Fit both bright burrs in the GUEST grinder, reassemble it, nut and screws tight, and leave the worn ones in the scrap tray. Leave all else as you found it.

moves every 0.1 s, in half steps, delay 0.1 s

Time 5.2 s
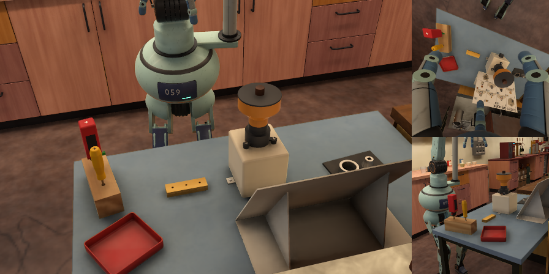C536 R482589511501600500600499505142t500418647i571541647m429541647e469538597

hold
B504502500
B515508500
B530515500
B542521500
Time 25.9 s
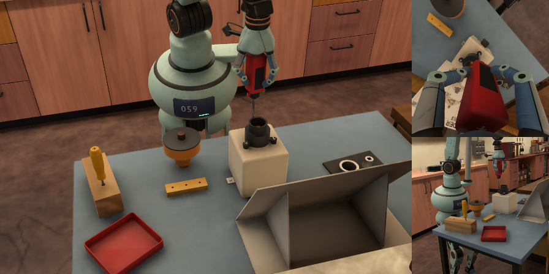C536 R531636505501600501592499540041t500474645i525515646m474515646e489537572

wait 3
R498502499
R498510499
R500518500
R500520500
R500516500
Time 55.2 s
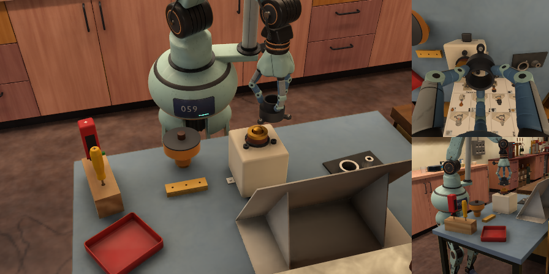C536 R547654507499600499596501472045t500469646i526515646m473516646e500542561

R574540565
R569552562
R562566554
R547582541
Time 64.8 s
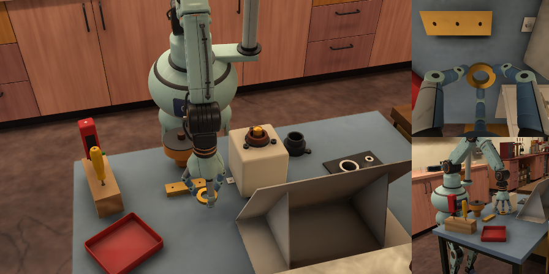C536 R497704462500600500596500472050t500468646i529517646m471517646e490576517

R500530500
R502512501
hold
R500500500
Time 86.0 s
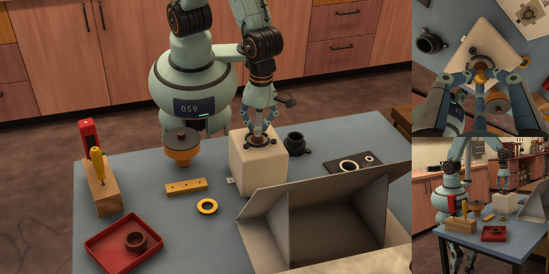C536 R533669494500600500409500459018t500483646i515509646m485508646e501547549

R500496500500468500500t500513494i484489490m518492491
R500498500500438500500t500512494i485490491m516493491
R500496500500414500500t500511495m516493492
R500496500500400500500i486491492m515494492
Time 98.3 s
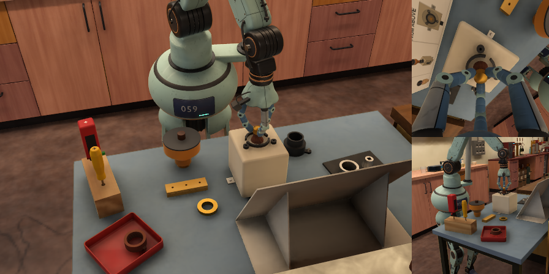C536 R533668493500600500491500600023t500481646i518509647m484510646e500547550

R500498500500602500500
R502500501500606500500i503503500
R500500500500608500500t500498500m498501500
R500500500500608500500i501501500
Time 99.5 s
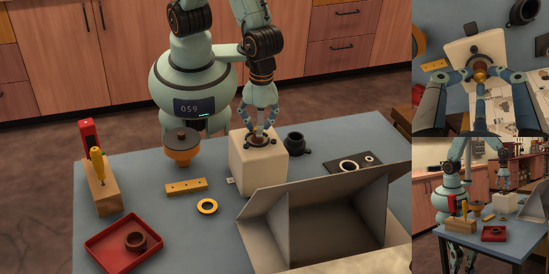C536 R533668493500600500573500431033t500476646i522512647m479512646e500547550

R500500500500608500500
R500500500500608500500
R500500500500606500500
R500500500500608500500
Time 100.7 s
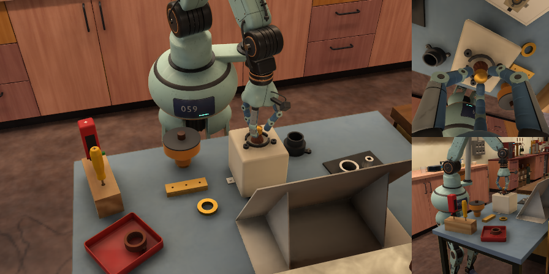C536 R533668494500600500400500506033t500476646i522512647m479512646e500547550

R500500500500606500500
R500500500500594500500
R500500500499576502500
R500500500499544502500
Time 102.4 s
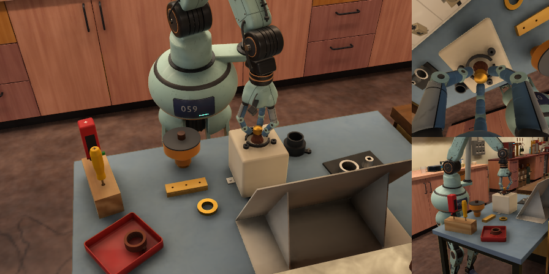C536 R533668493500600500432500574029t500478646i520511647m480512646e500547550

Rt500505500i496498500m503498500
R500500500500498500500t500505500i499500500m503498500
R500500500500492500500t500499500i501501500m503498500
R500500500500466500500t500501499i498499499m501499499
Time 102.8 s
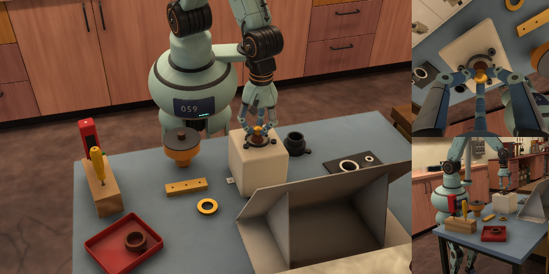C536 R533668493500600500430500572022t500482647i517510647m483510647e500547550

R500500500500436500500t500506497i492495496m506496497
R500500500500414500500t500511495i487492494m511494494
R500500500500400500500t500510496
R500498500500396500500t500510496i488492494m513494494
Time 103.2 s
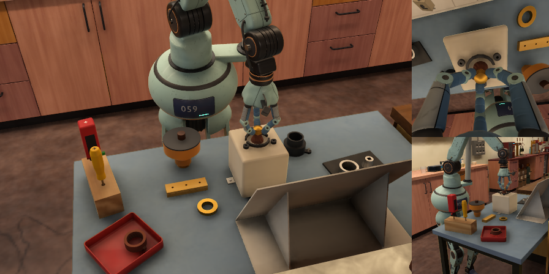C536 R533668493500600500404500528020t500483646i515510646m483508646e500547550

R500498500500394500500t500511495i487491493m515493493
R500498500500392500500t500513494i486490492m516493491
R500498500500392500500
R500498500500392500500
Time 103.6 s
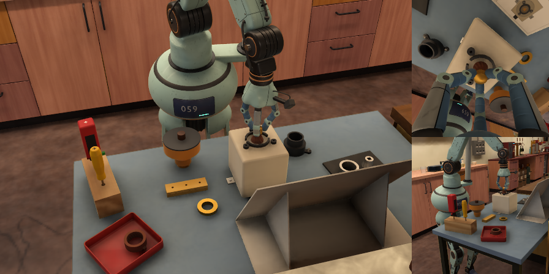C536 R533668494500600500413500450019t500483646i515510646m484508646e500547550

R500498500502392501500t500512494m516493492
R500498500502392501500
R501498498500392500500
R501498498500392500500
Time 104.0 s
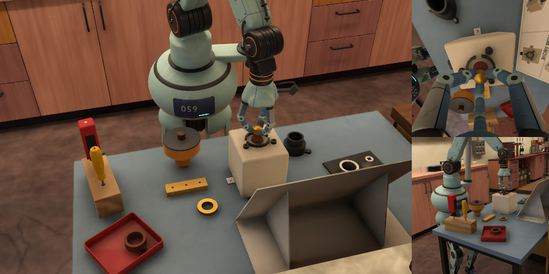C536 R533668494500600500477500403019t500483646i515510646m484508646e500547550

R501498498500394500500
R501498498500392500500
R501498498500392500500
R501498498500394500500
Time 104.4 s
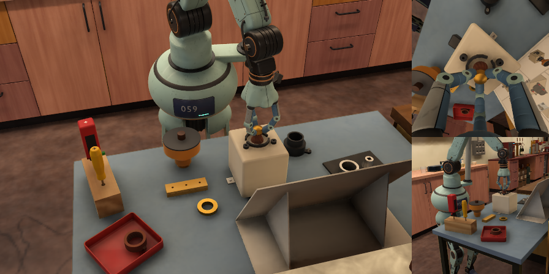C536 R533668494500600500555500417019t500483646i515509646m484508646e500547550

R501498498500394500500
R503498500500392500500
R503498500500392500500
R503498500500392500500
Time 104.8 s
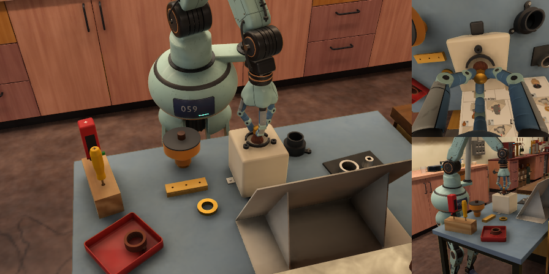C536 R533668494500600500598500482019t500483646i515509646m484508646e500547550

R503498500500392500500
R503498500500394500500
R502498501500392500500
R502498501499392502500
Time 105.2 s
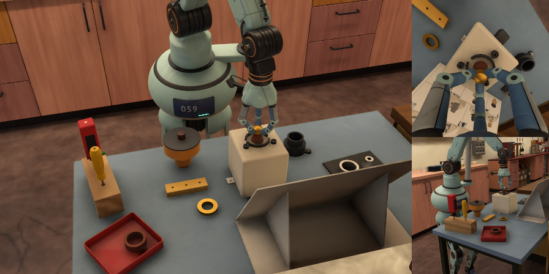C536 R533668493500600500581500559019t500483646i515509646m484508646e500547550

R502498501500392500500
R502498501500392500500
R502498501500396500500
R502498501500408500500
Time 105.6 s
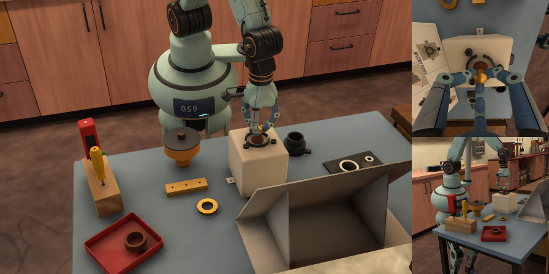C536 R533668493500600500513500599019t500483646i515509646m484508646e500547550

R502498501500424500500
R502498501500456500500
R502498501500484500500
hold
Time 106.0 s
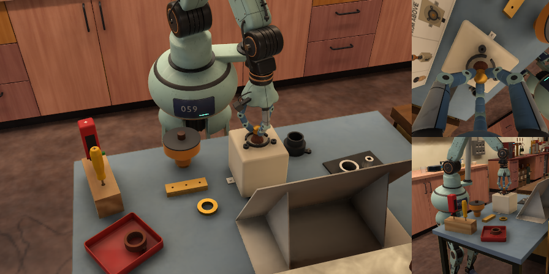C536 R533668493500600500468500595019t500483646i516509646m485508646e500547550

hold
R500498500500502500500t500510496i488493494m511495495
R500498500500508500500t500503498i496498498m504498498
R502498501500534500500t500499500i501500500m499500500
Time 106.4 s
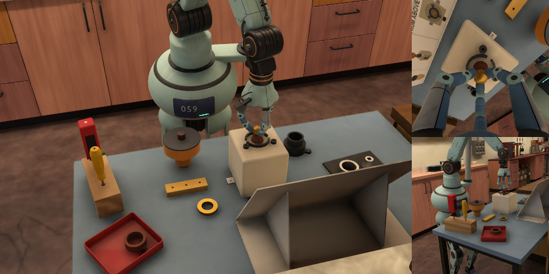C536 R533668493500600500469500595020t500483646i516509646m484509646e500547550

R502498501500564500500t500497500i503501500m497501500
R500500500500588500500t500495500i503503500m496502500
R499500502500602500500
R499500502500606500500m498501500
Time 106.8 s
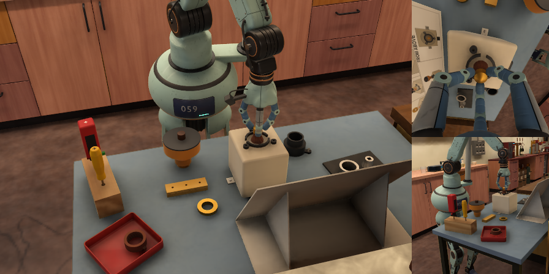C536 R533668494500600500529500596028t500478646i520511646m481510646e500547550

R500500500500608500500t500498500m499501500
R501500498500608500500i501500500m499501500
R500500500500608500500i501500500
R500500500500608500500
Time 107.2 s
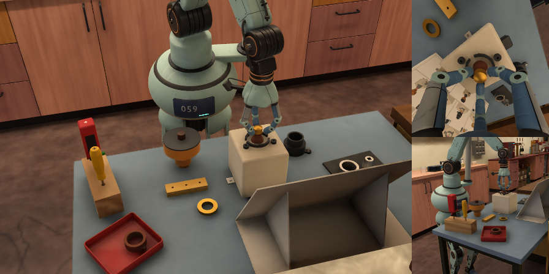C536 R533668494500600500590500544031t500476646i521512646m480511646e500547550

R500500500500608500500m499501500
R500500500500606500500
R500500500498606499500
R500500500498608499500
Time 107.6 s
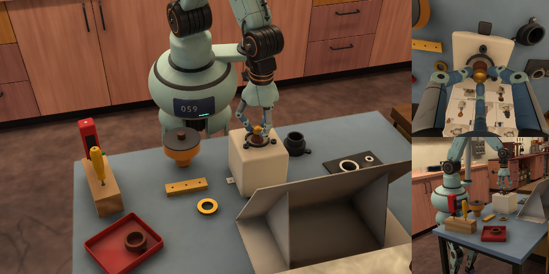C536 R533668494500600500594500466032t500476646i521512646m479512646e500547550

R500500500500610500500
R500500500500606500500
R500500500500606500500
R500500500500608500500
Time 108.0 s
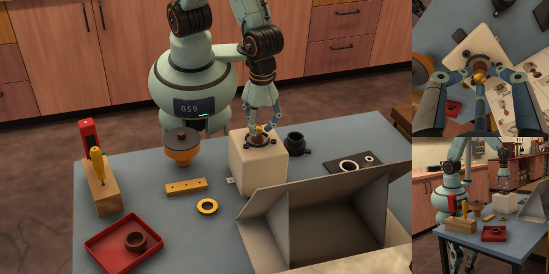C536 R533668494500600500539500408032t500476646i521512646m479512646e500547550

R500500500500608500500
R500500500500606500500
R500500500500608500500
R500500500498606499500
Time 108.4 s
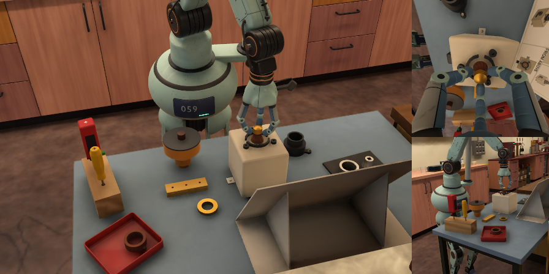C536 R533668494500600500460500408032t500476646i521512646m479512646e500547550

R500500500498608499500
R500500500500608500500
R500500500500606500500
R500500500500608500500
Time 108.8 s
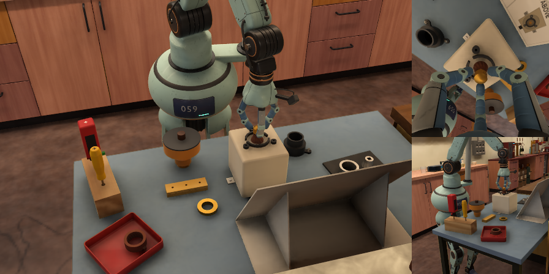C536 R533668493500600500406500466032t500476646i521512646m479512646e500547550

R500498500500608500500
R500498500500606500500
R500500500500606500500
R500500500500594500500
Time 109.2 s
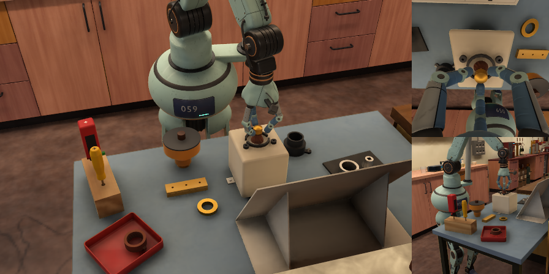C536 R533668494500600500411500545032t500476646i521512646m479512646e500547550

R500500500499576502500
R500500500499544502500
R500500500500516500500
hold
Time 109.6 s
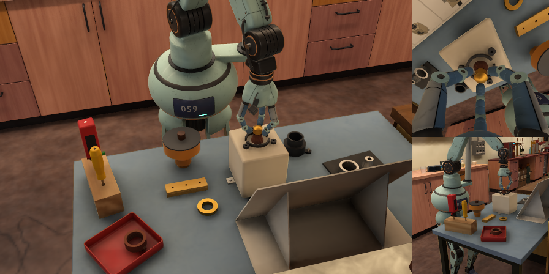C536 R533668494500600500433500574032t500476646i521512646m479512646e500547550

hold
Rt500504500i496498500m503498500
R500500500500498500500
R500500500500496500500t500504500i496498500
R500500500500496500500t500504500i496498500m503498500
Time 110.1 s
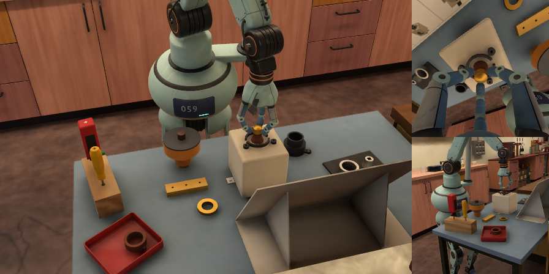C536 R533668493500600500432500573026t500479646i518510647m481511646e500547550

R500500500500496500500t500504500i496498500m503498500
R500500500500492500500t500504500i500500499m503498500
R500500500500468500500t500499500i500500499m504498500
R500502500500438500500t500504498i493496497m505497498
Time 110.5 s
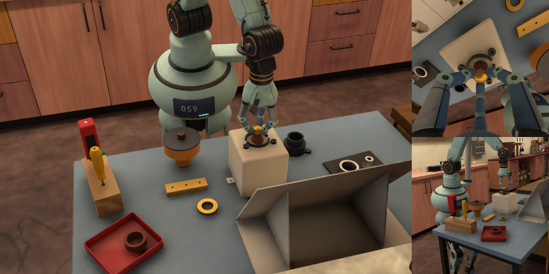C536 R533668493500600500427500568023t500482647i517510647m483509647e500547550

R500502500500412500500t500508496i488492495m510495495
R500500500500400500500t500507497i491494496m507498496
R500500500500394500500t500507497i491493496m509498496
R500500500500392500500t500508497i490492495m511497495
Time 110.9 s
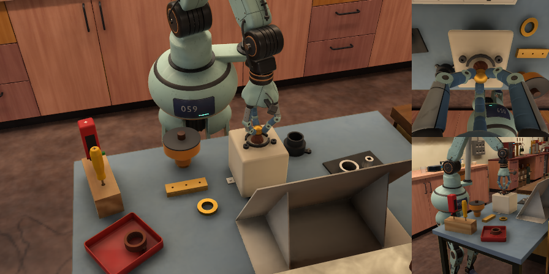C536 R533668493500600500400500508020t500482646i516510646m483508646e500547550

R500500500500394500500t500509496i488491494m513496494
R500500500500394500500t500510495i487490493m514495493
R500500500500392500500t500512495i485489492m516495492
R500500500502394501500t500512494i485489491m517494491
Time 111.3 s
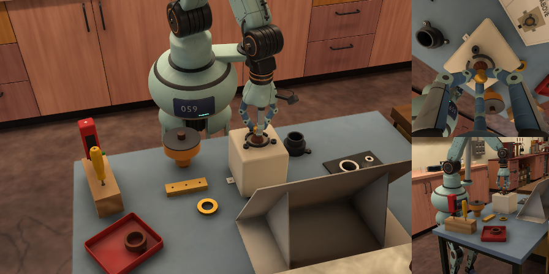C536 R533668494500600500425500434020t500483646i516509646m483508646e500547550

R500498500502392501500
R501500498500392500500
R501500498500392500500
R501498498500392500500
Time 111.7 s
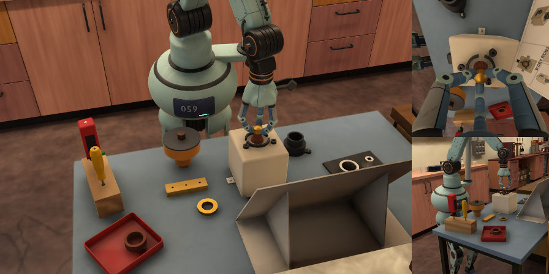C536 R533668494500600500497500400019t500483646i515509646m484508646e500547550

R501500498502392501500
R501500498502394501500i485490492m517495492
R501498498500394500500
R503498500500392500500
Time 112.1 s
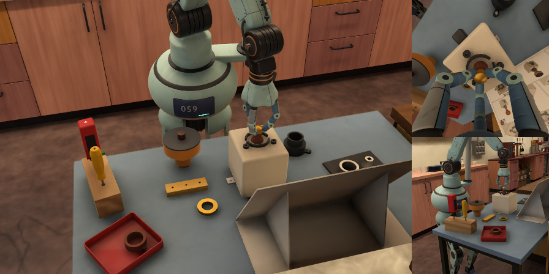C536 R533668494500600500571500429019t500483646i516508646m484508646e500547550

R503500500500392500500
R503500500500392500500
R503498500500394500500
R503500500500392500500
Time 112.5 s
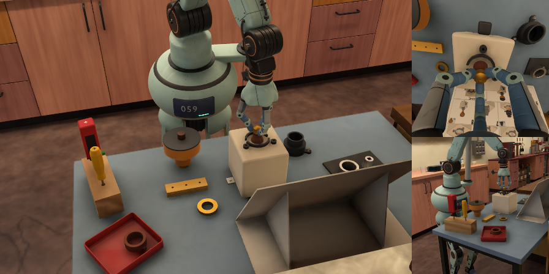C536 R533668493500600500600500502019t500483646i516508646m484508646e500547550

R503500500500392500500i484492492
R502498501500392500500
R502500501500392500500
R502500501500392500500
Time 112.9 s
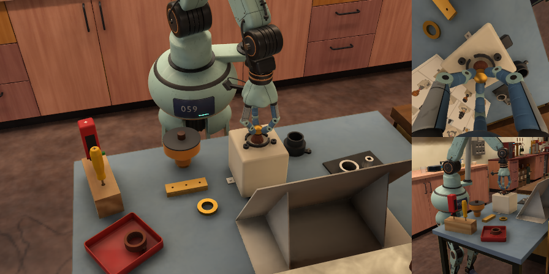C536 R533668493500600500567500574019t500483646i516508647m484508646e500547550

R502500501500392500500
R502500501500396500500
R502500501500406500500
R502500501500424500500i483492491m516495492
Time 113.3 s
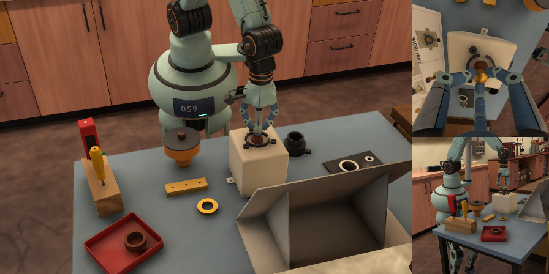C536 R533668493500600500494500600019t500483646i516508647m485508645e500547550

R500500503500454500500
hold
R502500501500498500500
hold
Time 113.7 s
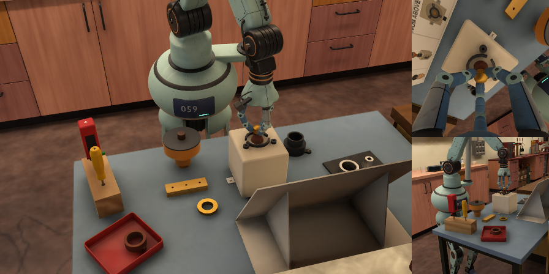C536 R533668493500600500467500594019t500483646i516508647m485508645e500547550

Rt500509496i487494493m512496494
R499500502500502500500t500503499i495498498m504499498
R499500502500508500500t500499500i501500500m499500500
R499500502500534500500t500497500i503501500m497502500
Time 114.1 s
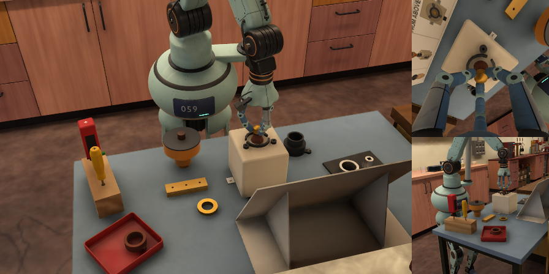C536 R533668493500600500468500595021t500482646i517509647m484509646e500547550

R502500501500560500500t500495500i504502500m496502500
R500500500500582500500m497502500
R500500500500596500500i502502500m499501500
R500500500500600500500i501502500m499501500
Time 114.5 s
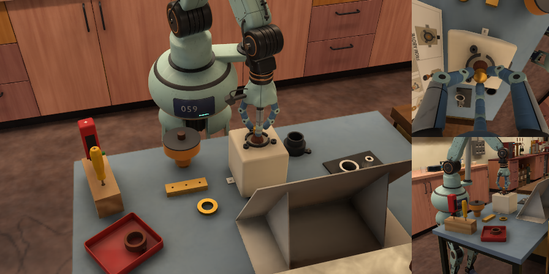C536 R533668494500600500526500597030t500477646i521510647m480511646e500547550

R500500500500600500500t500499500m499501501
R500500500500602500500
R500500500500600500500t500499500
R500500500500600500500
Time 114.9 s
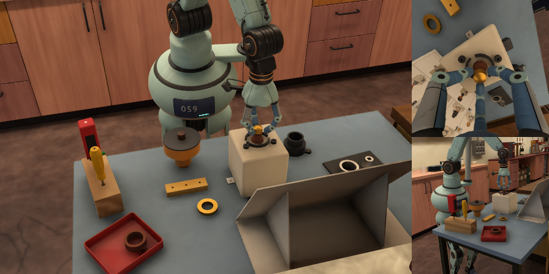C536 R533668494500600500585500552032t500476646i521512647m479512647e500547550

R500500500500602500500t500499500
R500500500500602500500
R500500500500600500500
R500500500500600500500m500501500
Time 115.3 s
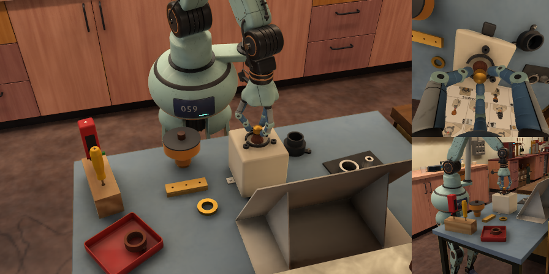C536 R533668494500600500598500478032t500476646i521512647m479512647e500547550

R500500500500602500500
R500500500500600500500
R500500500500602500500
R500500500500602500500
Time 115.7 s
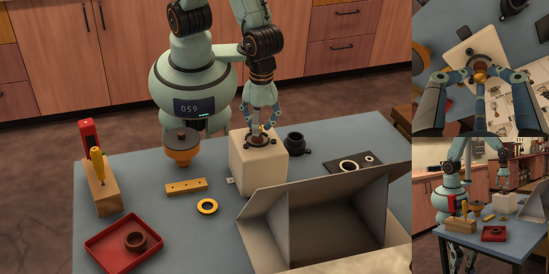C536 R533668494500600500555500417033t500476646i521512647m479512647e500547550

R500500500500602500500
R500500500500602500500
R500500500498600499500
R500500500498588499500
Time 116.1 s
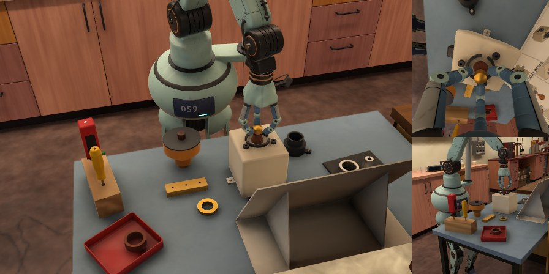C536 R533668494500600500482500402033t500476646i521512647m479513647e500547550

R500498500500572500500
R500498500500542500500
R500500500500516500500
hold
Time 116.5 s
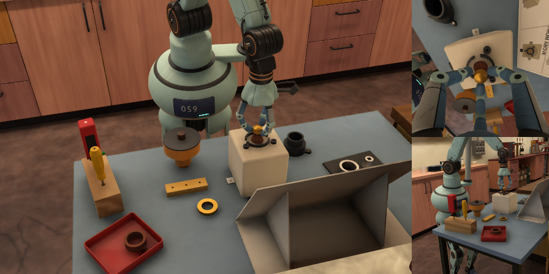C536 R533668494500600500450500414033t500476646i521512647m479513647e500547550

hold
R501500498500498500500t500504500i495498500m504497500
R500500500500496500500
R500500500500496500500t500504500i495498500m504497500
R500500500500496500500t500504500i495497500m505497500
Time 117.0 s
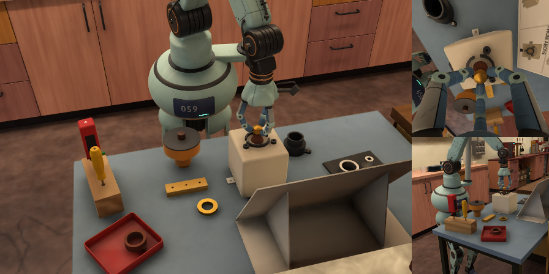C536 R533668494500600500451500413026t500479646i518510647m482511647e500547550

Rt500504501i495497500m501499500
R500500500500492500500t500504500i499499499
R500500500500468500500t500501499i496498498m505497498
R500502500500442500500t500506497i490494495m512494495
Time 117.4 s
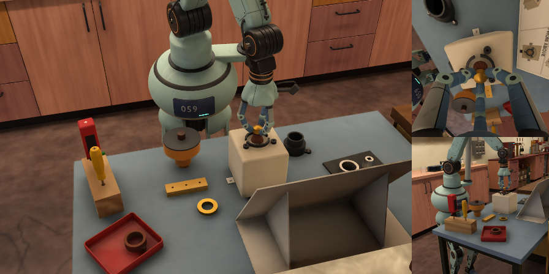C536 R533667494500600500457500410022t500482647i516510647m482510648e500547550

R500500500500420500500t500509495i487491493m516492492
R500500500500406500500m515493493
R500500500500400500500t500509496i487491493
R500498500500400500500t500510495i486491492m517492491
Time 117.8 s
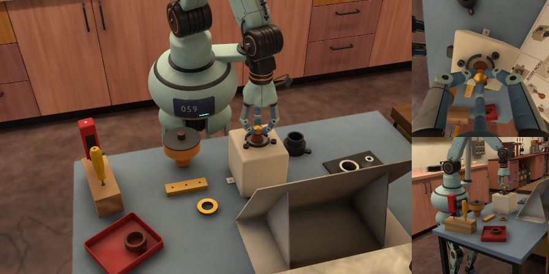C536 R533668493500600500518500402020t500482646i515509647m484508647e500547550

R500498500500400500500t500512494i484490491m518492490
R500500500500398500500
R500498500500400500500
R500498500499400502500
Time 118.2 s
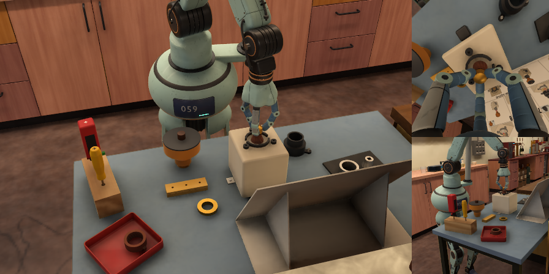C536 R533668494500600500581500441019t500482646i514509647m484509647e500547550

R500498500499398502500
R501498498500398500500
R501498498500400500500
R501498498500400500500
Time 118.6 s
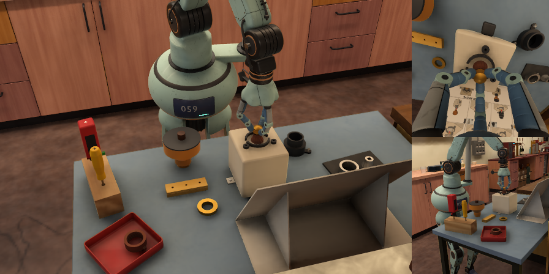C536 R533668494500600500599500514019t500482646i515509647m484509647e500547550

R501498498500398500500
R501498498500400500500
R501498498500400500500
R503498500500400500500
